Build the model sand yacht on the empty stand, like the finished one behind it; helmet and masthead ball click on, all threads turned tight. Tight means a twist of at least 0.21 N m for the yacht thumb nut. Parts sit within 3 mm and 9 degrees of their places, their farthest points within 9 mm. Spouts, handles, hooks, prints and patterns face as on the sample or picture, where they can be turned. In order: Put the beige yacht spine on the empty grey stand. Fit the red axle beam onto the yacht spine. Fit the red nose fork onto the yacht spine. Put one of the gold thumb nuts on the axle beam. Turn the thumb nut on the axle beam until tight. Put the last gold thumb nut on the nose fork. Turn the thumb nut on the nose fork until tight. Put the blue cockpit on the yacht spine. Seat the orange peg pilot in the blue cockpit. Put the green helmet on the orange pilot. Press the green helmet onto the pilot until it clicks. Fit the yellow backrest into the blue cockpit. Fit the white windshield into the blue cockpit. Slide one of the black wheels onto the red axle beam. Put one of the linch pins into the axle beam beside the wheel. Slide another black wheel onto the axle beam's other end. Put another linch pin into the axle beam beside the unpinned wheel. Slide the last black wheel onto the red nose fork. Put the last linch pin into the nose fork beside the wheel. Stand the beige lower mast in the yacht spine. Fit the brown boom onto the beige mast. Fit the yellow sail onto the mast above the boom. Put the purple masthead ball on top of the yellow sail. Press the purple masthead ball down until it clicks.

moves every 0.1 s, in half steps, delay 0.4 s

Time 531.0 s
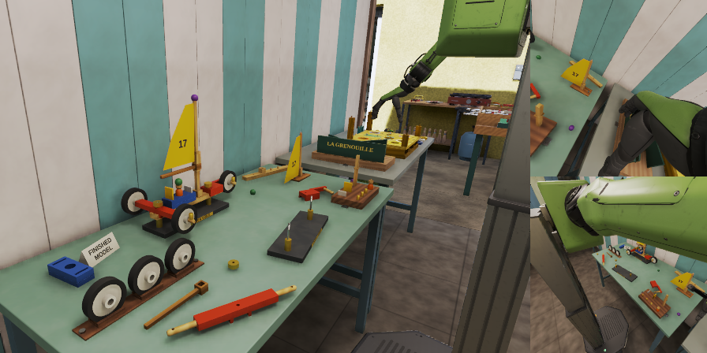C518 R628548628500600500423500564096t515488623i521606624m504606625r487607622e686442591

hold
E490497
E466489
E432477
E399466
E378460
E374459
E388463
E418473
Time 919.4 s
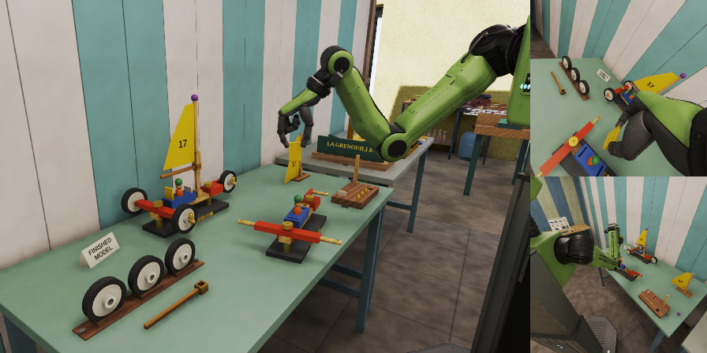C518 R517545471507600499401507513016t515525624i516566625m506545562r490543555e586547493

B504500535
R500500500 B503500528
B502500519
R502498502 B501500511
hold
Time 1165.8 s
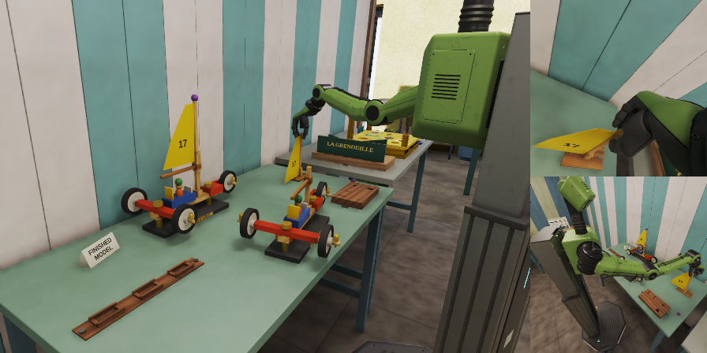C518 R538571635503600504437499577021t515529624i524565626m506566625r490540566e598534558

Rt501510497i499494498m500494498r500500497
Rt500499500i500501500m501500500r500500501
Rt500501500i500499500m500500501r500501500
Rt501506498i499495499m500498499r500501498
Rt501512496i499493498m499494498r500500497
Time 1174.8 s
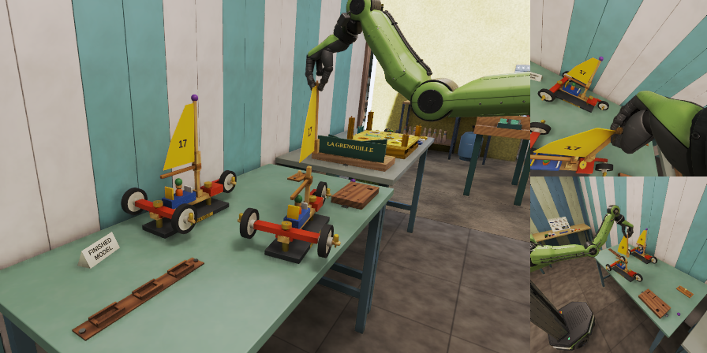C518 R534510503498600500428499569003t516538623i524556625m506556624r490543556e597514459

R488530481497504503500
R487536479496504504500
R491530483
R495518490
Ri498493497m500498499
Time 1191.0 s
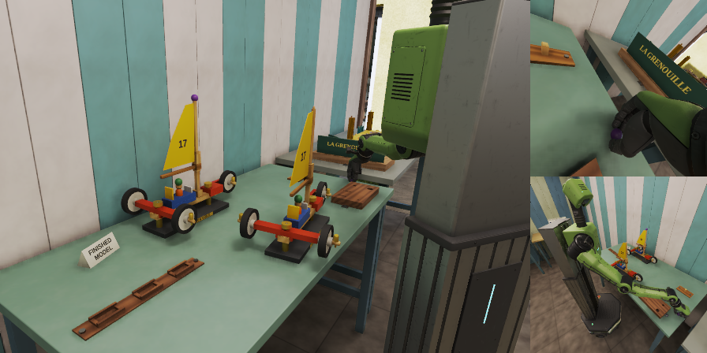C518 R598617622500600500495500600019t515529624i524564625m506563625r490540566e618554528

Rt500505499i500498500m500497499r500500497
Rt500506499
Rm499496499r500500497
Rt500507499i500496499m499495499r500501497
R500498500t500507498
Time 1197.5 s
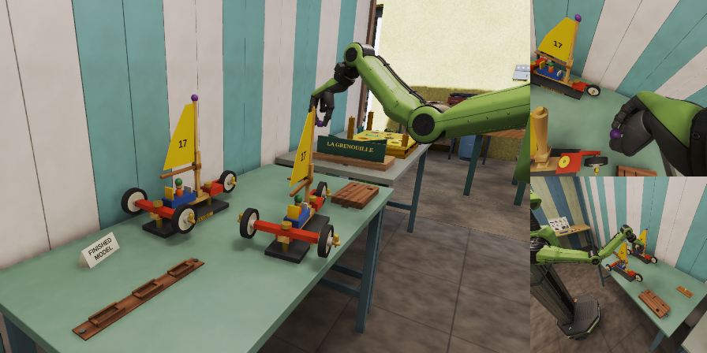C518 R541537525498600496433502574015t515531624i524561625m507561625r490542559e600529465

R479450435502478499500r500500502
R484466442502482499500r500500502
R490490458500486500500
R494508476500490500500t500502499
R497512489r500499501
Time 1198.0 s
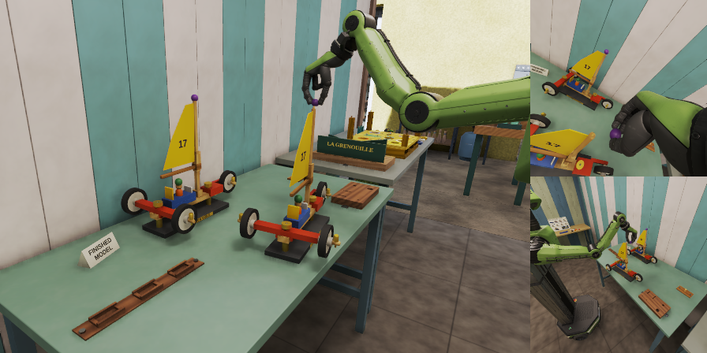C518 R534521510500600498422501562016t515531624i523562626m507561625r490541560e591522460

Ri500499500
Rt500501500r500500501
Rt500502500r500500501
R500502500
R500506498
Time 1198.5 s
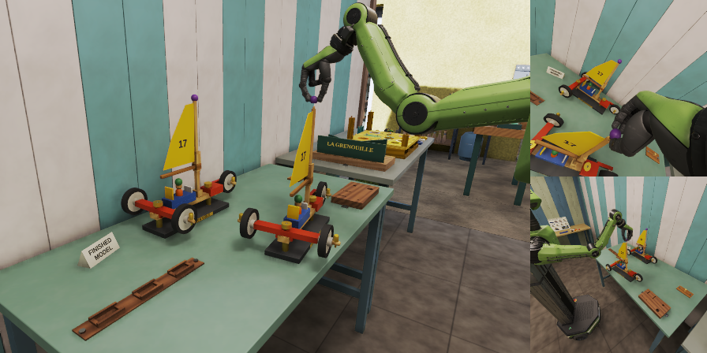C518 R532518501500600500415500553016t515530624i523562626m507561626r490541563e588522456

R500510498
R500508498
hold
Rt500501500
Rr500500501
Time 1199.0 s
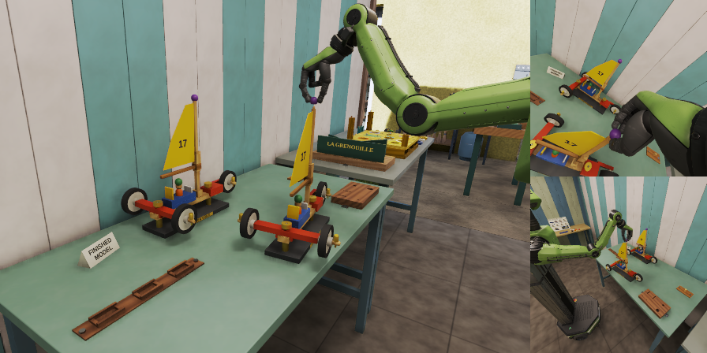C518 R532519501500600499415500553016t515530625i524562626m507561626r490540564e588523455

hold
R500500500502498500500t500502499
hold
hold
hold
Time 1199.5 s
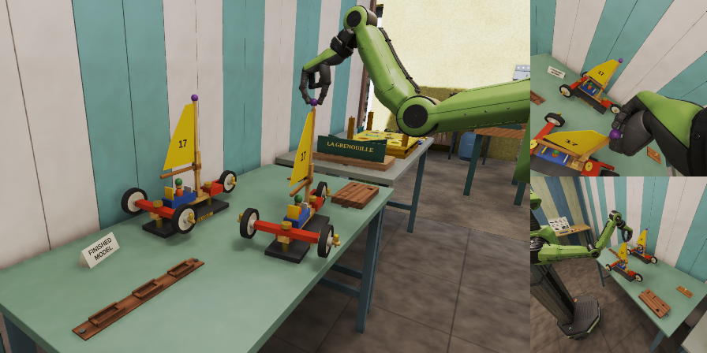C518 R532519500500600499415500553017t515530625i524561626m507561626r490540564e588524455

R502500500
R502502500
R500504500
R500504500
R500504500
R500504500
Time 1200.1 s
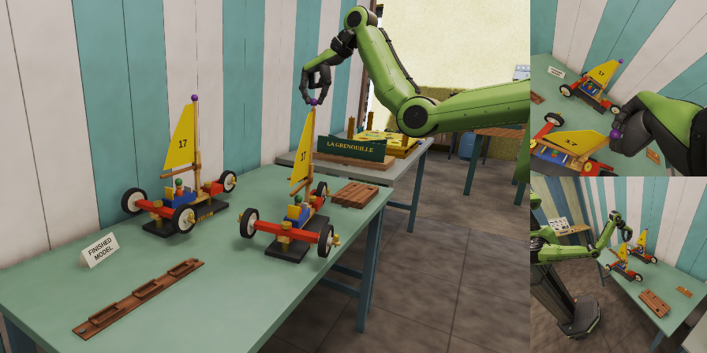C518 R532519500500600500414500552016t515530624i524561626m507561626r490540565e588524455

hold
hold
hold
R500502500
hold
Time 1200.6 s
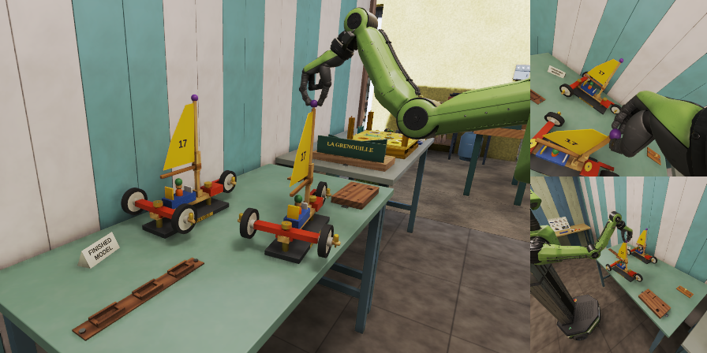C518 R532520500500600500414500552016t515530624i524561626m507561626r490540565e588525455

R500502500
Rt500501500
Ri500500499m500499500
Rt500499500i500501500m500501500
Rt500498500i500503500m500503500
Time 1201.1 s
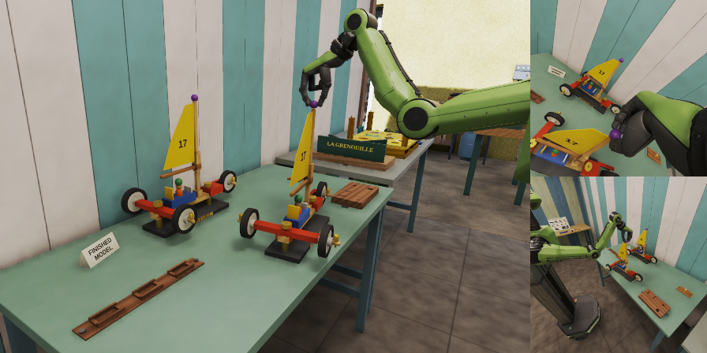C518 R532521501500600500414500552016t515530624i524561626m507561626r490540565e588525455

Rt500496500i500504501m500504500
Rt500495500i500507500m500507500
Rt500493500i500509500m500510500r500500501
hold
Rm500504500
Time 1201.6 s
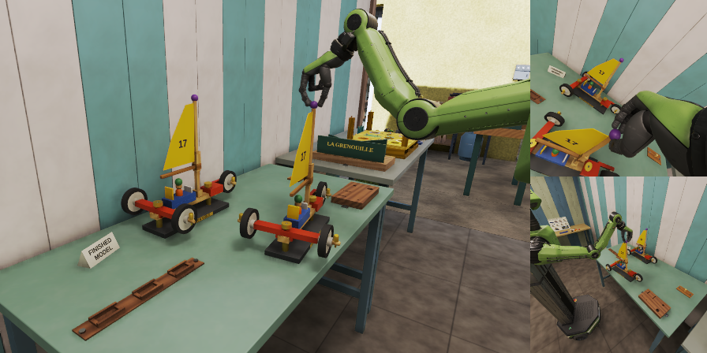C518 R532521501500600500414500552020t515528624i524563626m507563626r490540565e588525455

hold
hold
hold
R500482500
R503464505502502500500
R518462527507508504500
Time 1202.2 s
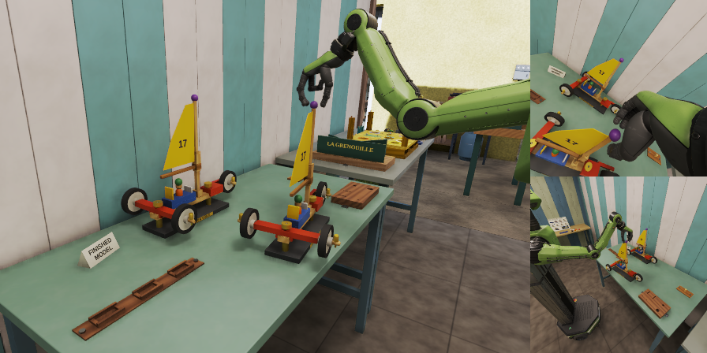C518 R532521501500600500414500552037t515521624i524573626m507573626r490540566e588525455

R535476550511512507500
R546492561515514508500
R549504560515512508500
R540510545513510505500
R528508530510506502500
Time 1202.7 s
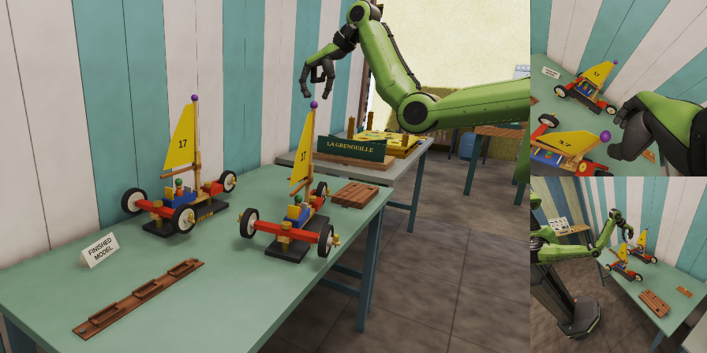C518 R534515504498600503416497555037t515521624i524573626m507573626r490540566e589522457

R514504516504504501500
hold
R500500500500500500500
hold
Rt501500500
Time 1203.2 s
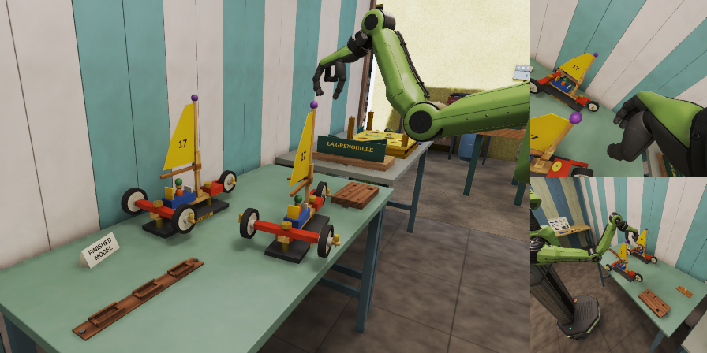C518 R544516516494599514422486561037t515521624i524573626m507573626r490540566e596527462

R500500500t515506500i501510500m500505501r500500502
Rt541526492i502533496m500526503r500499516
Rt551547477i502552486m499551497r497525547
Rt536561461i502555474m498562484r493576547
Rt501561455i501534479m498547480r493598517
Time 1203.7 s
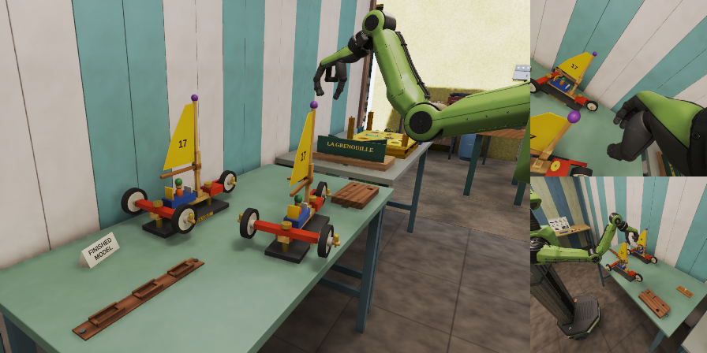C518 R544516517494599514422486561037t515521625i524573626m507573626r490540566e596528462

Rt488539470i501517486r496575487
Rt490517486i500507492m499510491r499532482
Rt493506497m499508492r500510491
Rm500506493r500507493 B501500501
Rt496501501i500501499 B504500511
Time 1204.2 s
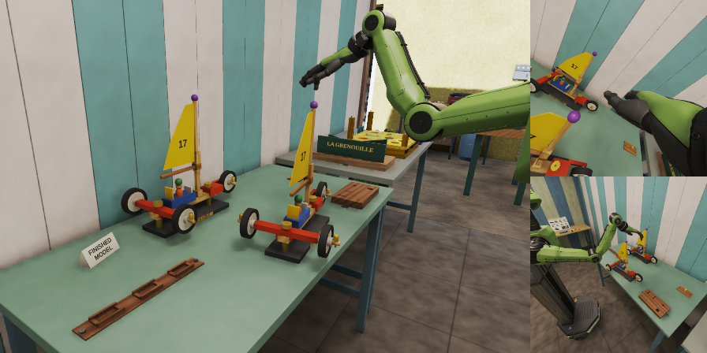C518 R544516517494599514422486561032t567593581i527638603m505643612r483624615e596528462

B511500528
R496502501t499500500 B518501547
R491504502 B523501558
B524501559
B521501551
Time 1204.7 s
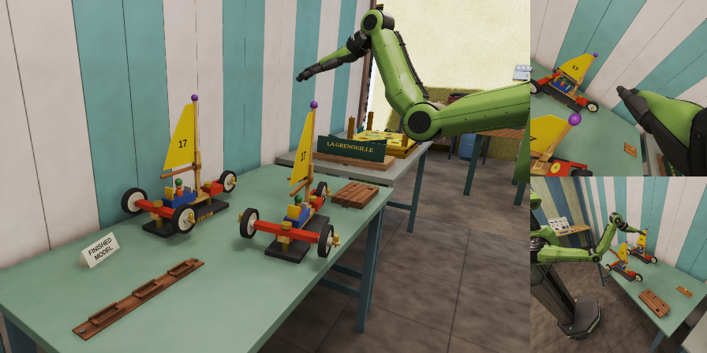C518 R541516516493599514421486560029t556604575i527643596m505653602r483645598e595528462

B515501539
B507500520
R505498498
R507498499
R504498500
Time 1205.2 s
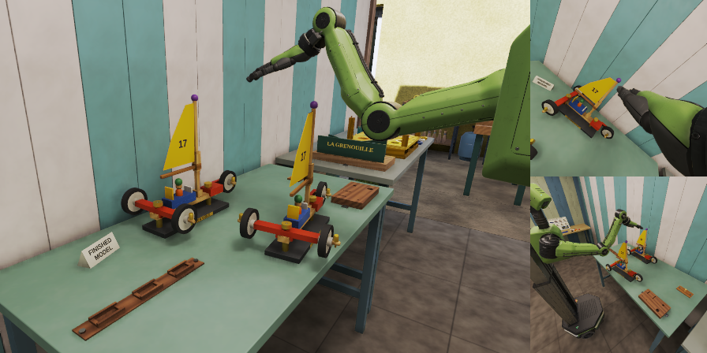C518 R508516506491599513411487545029t555604574i527643597m505653602r483645597e570528463

hold
hold
hold
hold
R501506503496504498500
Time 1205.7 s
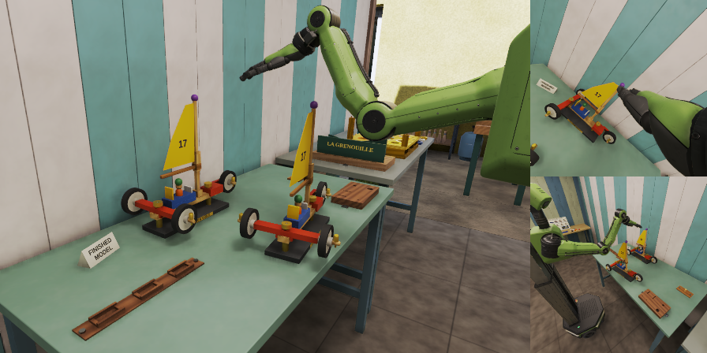C518 R503516504491599513410486542029t555604574i527643597m505653602r483645597e566528462

R502514505490508497500
R513522514487516495500
R529526522484520496500
R555532533487526495500
R575532542490528497500
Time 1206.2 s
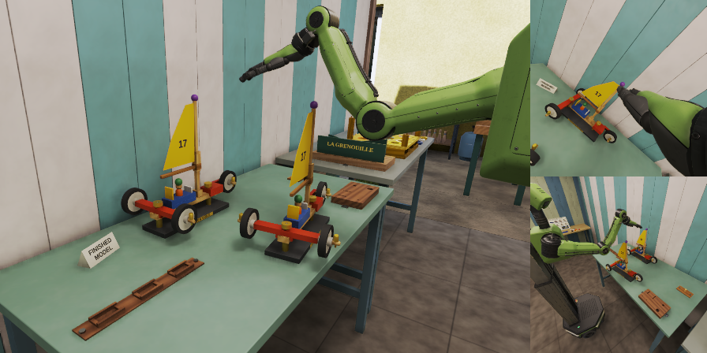C518 R503517504492599511411488543029t555604574i527643597m505653602r483645597e566528463

R588530544498526499500
R591526541503524499500
R598524533510520498500
R600520525514516498500
R597518513519512499500
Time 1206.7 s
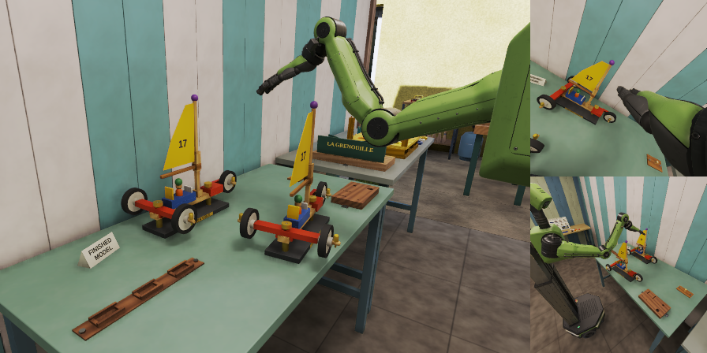C518 R514524510496600501420496560029t555604574i527643597m505653602r483645597e572532467

R591514503522508500500
R574514489528500503500
R549512476530494507500
R508510468525488513500
R467508464518484518500
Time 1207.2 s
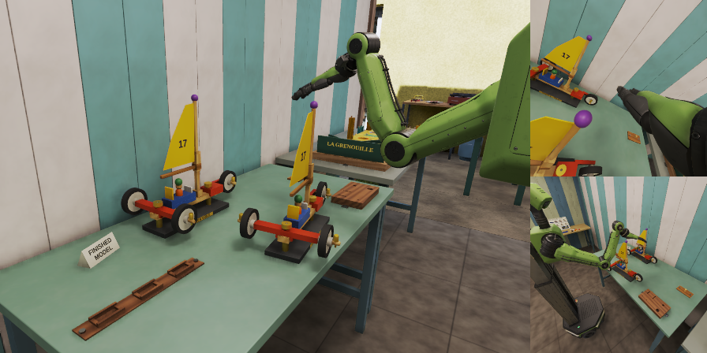C518 R539530518496599512432489572029t555604574i527643597m505653602r483645597e588546473

R430506466509482523500
R413504468503482524500
R415502473498486521500
R426502477495490518500
R444500482497492514500
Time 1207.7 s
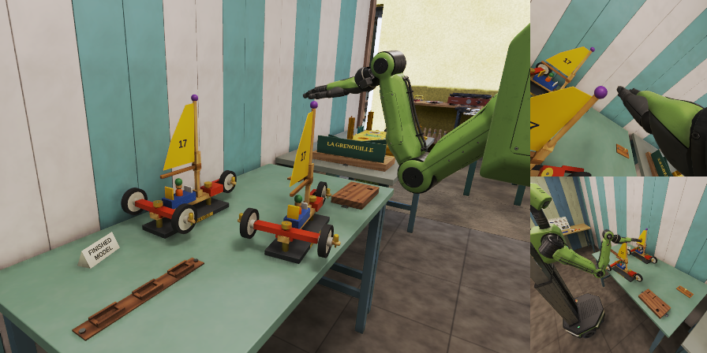C518 R544532512482592534430464561029t555604574i527643597m505653602r483645597e598560466

R463500485497494510500
R480500492
hold
hold
hold
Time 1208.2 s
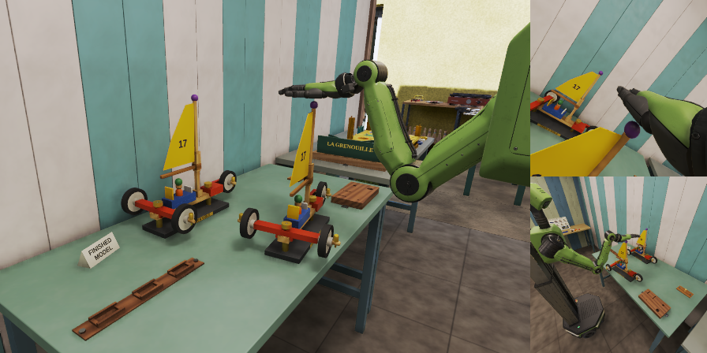C518 R526533506465589530430454555029t555604574i527643597m505653602r483645597e590562454

R503506499
R503514499502500501500
R503520499
R502520501
R500520500
R500518500
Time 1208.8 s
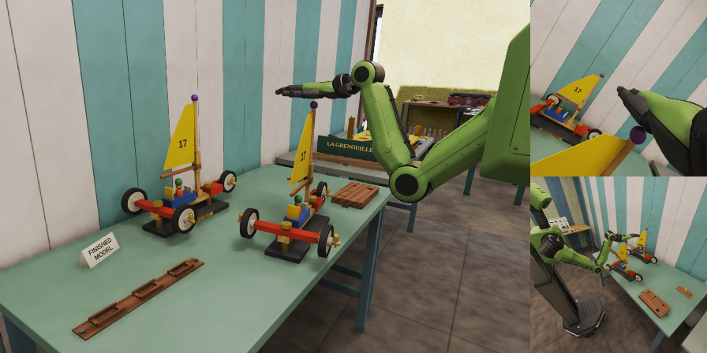C518 R523533505463588529431453555029t555604574i527643597m505653602r483645597e589562452

R500516500
R500512500
R500510500
R500514500
R499516502
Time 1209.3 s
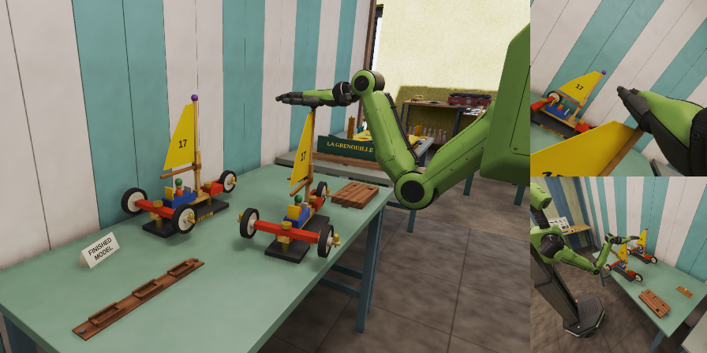C518 R524538505463588530431452554029t555604574i527643597m505653602r483645597e591566450

R499520502498500499500
R496522503
R496522503
Rt501500500
hold
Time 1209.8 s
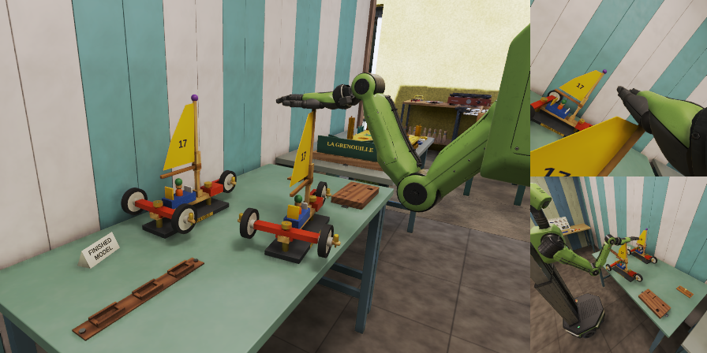C518 R524539505463588530431452554029t555604574i527643597m505653602r483645597e592566449

Rt499500500
R496520500t499500500
hold
R495516502
R496512503
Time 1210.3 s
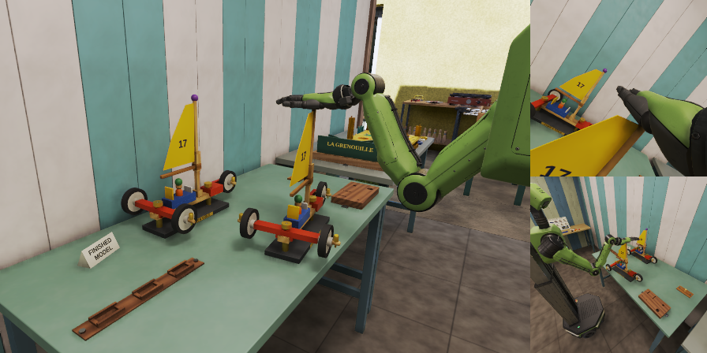C518 R524540505463588530431453554030t556604574i527643597m505653602r483645597e592566449

R496506503
R497504501
R497502501
R499502502501502503500
R502504505
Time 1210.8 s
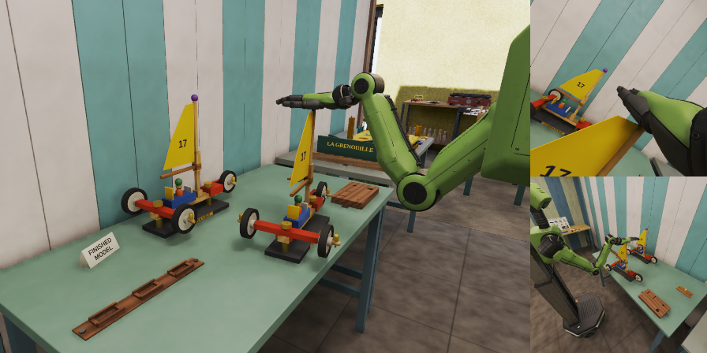C518 R524540505464588529430453555030t555604574i527643597m505653602r483645597e592566449

R503504504
R501502503
hold
R500498500
R500492500
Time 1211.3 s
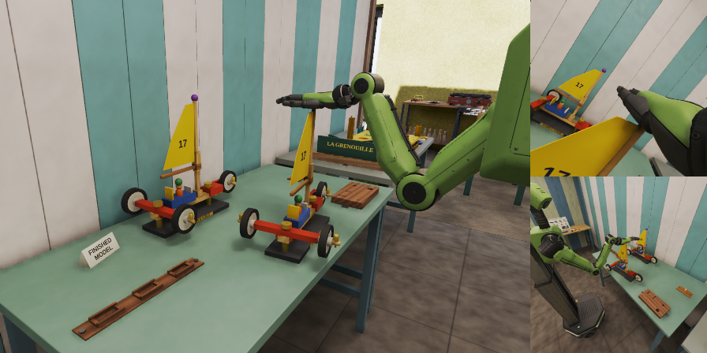C518 R524539506463588530431453555030t555604574i527643597m505653602r483645597e592566450

R500486500
R498482499
R498478499
R500476500
R500480500
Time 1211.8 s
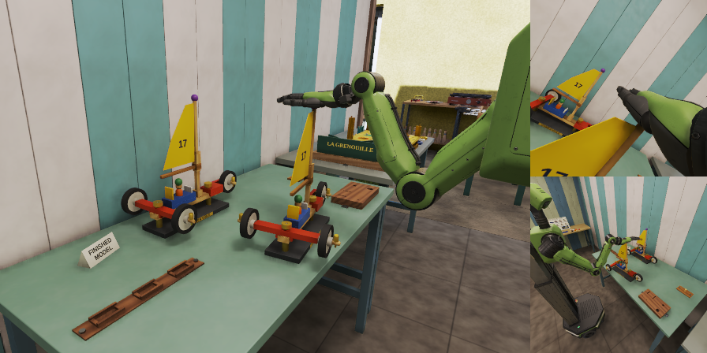C518 R524538506463588530431453555030t555604574i527643597m505653602r483645597e592566450

R500486500
R500492500
hold
hold
R500484500
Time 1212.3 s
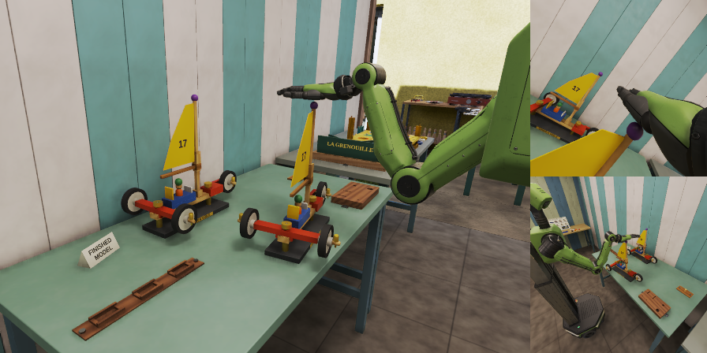C518 R524533506463588530431452555030t555604574i527643597m505653602r483645597e590563453

R500466500
R505448496501500503500
R513436489503500504500
R529426479504500505500
R541426469507500508500
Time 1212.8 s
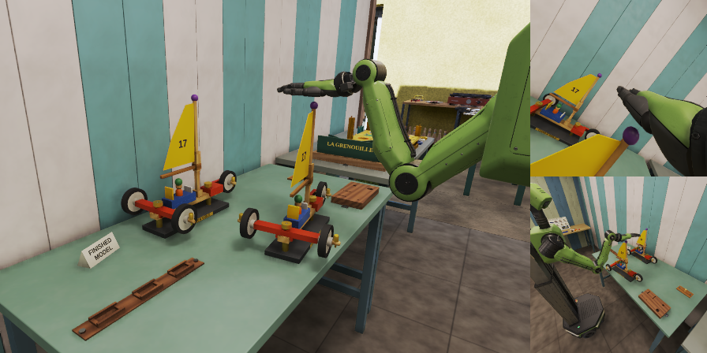C518 R524530506463588530432452555030t555604574i527643597m505653602r483645597e589562454

R552432462509500509500
R557440455509502509500
R555452459509502509500
R549466462507502508500
R535478471503500506500
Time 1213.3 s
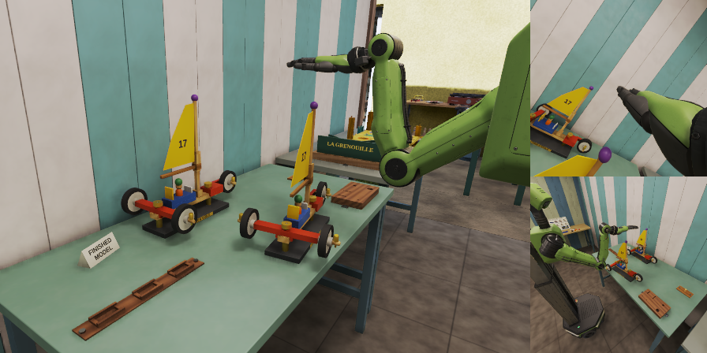C518 R531513501459584534434446553030t555604574i527643597m505653602r483645597e584555459

R525486479503500504500
R513494489
hold
R500500500500500500500
hold
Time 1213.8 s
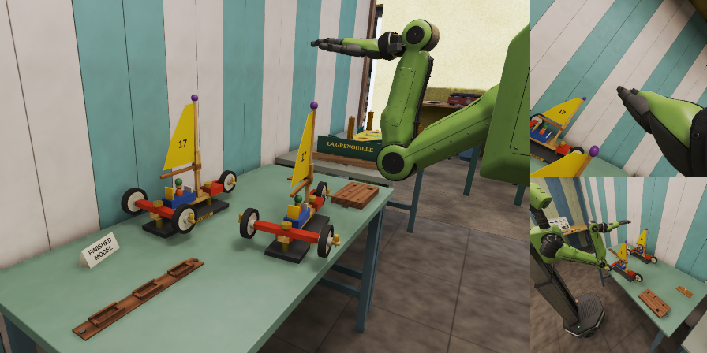C518 R543502492453579539439438550030t555604574i527643597m505653602r483645597e582552461

R501500503
R509502514502504496500
R518506530504508493500
R533508549507514488500
R544508562510518485500
R551504563511520483500
R551502558510518485500
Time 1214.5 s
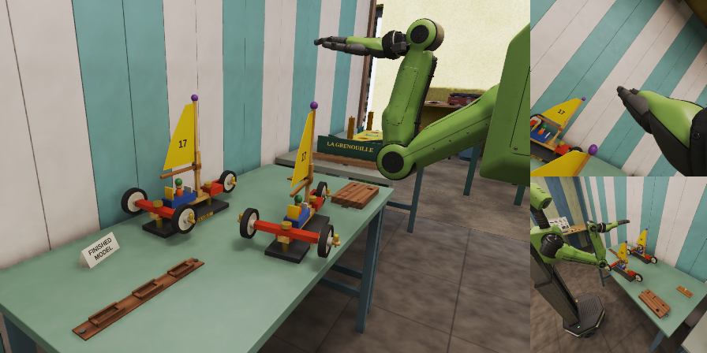C518 R545502492454579541439438550030t555604574i527643597m505653602r483645597e583551462

R540500544508516489500
R529500531506510492500
R515498515
R504498505501502498500
hold
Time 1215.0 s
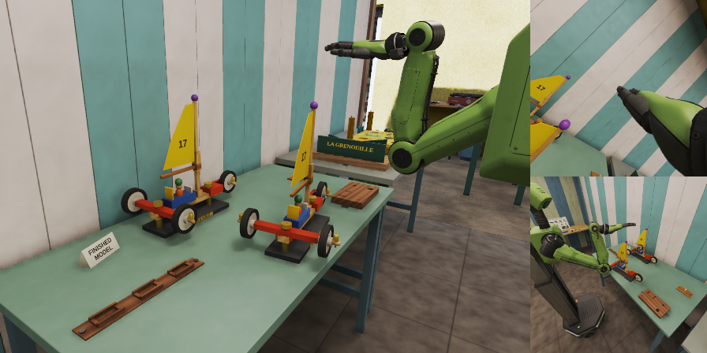C518 R557504507471580553440442555030t555604574i527643597m505653602r483645597e595550475

R500500500
hold
hold
hold
hold
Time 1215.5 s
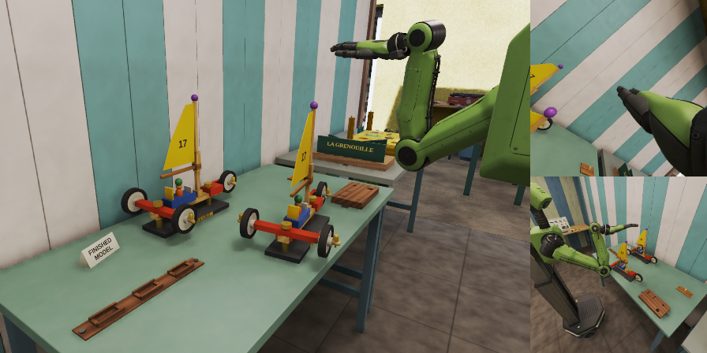C518 R561503511477579556440443556030t555604574i527643597m505653602r483645597e600549478

hold
hold
hold
hold
hold
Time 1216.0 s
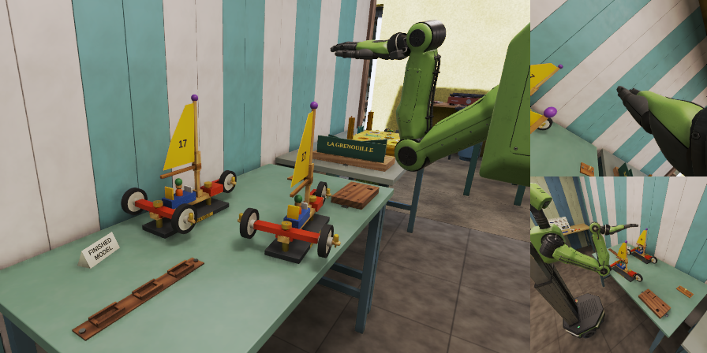C518 R561503511477579557440443556030t555604574i527643597m505653602r483645597e600549479

hold
hold
hold
hold
hold
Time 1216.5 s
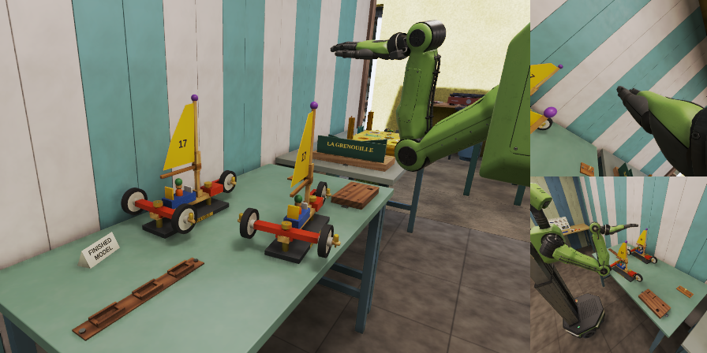C518 R561503511477579557440443556030t555604574i527643597m505653602r483645597e600549479

done
